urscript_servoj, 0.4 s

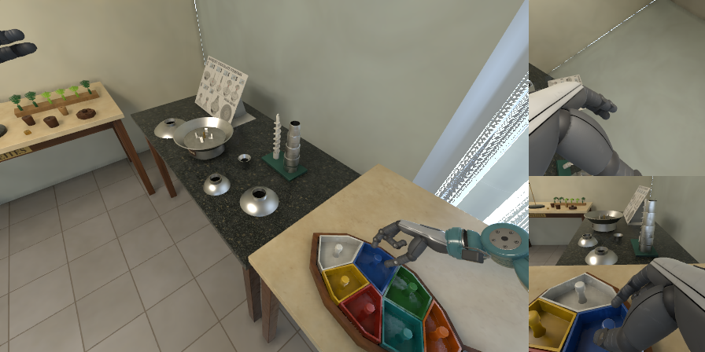R joints 31 45 -35 82 98 -57 -14, 463 -211 78, -30 56 -77, 88 48 0, 21, tips 16 21 125, 15 72 126, 7 43 67. L joints -1 43 62 131 94 -61 88, 365 400 529, 54 -83 17, -84 -53 9, 96, tips 15 12 123, 21 -106 124, 4 -106 125. Torso joints 388. Base. Camera 124 17 610, 71 15 -69, 20 -98 0
servoj([0.5338, 0.7919, -0.6100, 1.4385, 1.7185, -0.9924, -0.2360]) # right
rq_move(198) # right
set_thumb([0.016, 0.021, 0.125]) # right
set_index([0.015, 0.072, 0.126]) # right
set_middle([0.007, 0.043, 0.067]) # right
servoj([-0.0210, 0.7562, 1.0758, 2.2832, 1.6373, -1.0724, 1.5392]) # left
rq_move(0) # left
set_thumb([0.015, 0.012, 0.123]) # left
set_index([0.021, -0.106, 0.124]) # left
set_middle([0.004, -0.106, 0.125]) # left
set_torso([0.388])
set_base([0.000, 0.000, 0.0000])

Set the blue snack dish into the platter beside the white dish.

servoj([0.6386, 0.8532, -0.5620, 1.4206, 1.7740, -1.1263, -0.2003]) # right
rq_move(144) # right
set_thumb([0.016, 0.008, 0.125]) # right
set_index([0.015, 0.085, 0.126]) # right
set_middle([0.006, 0.044, 0.074]) # right
